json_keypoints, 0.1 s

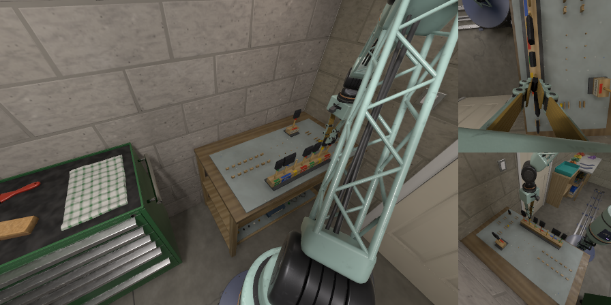R 461 -699 220, -2 1 -100, 98 -21 -2, 16. Base. Camera 52 171 860, 63 -34 -70, -48 -88 0
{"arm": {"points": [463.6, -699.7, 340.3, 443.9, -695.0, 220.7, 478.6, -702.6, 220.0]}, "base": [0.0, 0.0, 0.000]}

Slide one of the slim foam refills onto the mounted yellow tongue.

{"arm": {"points": [463.7, -699.3, 335.3, 451.3, -698.3, 215.5, 471.2, -699.3, 215.1]}}
